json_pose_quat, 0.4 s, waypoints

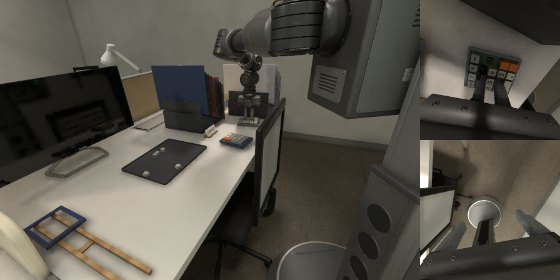R 351 -163 1034, 0 0 -100, 0 -100 0, 110. L 613 223 787, 0 0 -100, -36 -93 0, 18. Camera -436 486 1184, 90 -4 -43, -7 -100 -6
{"right": {"position": [0.351, -0.163, 1.034], "rotation": [0.000, -1.000, 0.000, 0.000], "gripper": 0.110}, "left": {"position": [0.613, 0.223, 0.787], "rotation": [0.001, -0.983, 0.185, -0.001], "gripper": 0.018}}

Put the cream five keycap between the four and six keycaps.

{"right": {"rotation": [0.000, -1.000, -0.001, 0.000]}, "left": {"gripper": 0.033}}
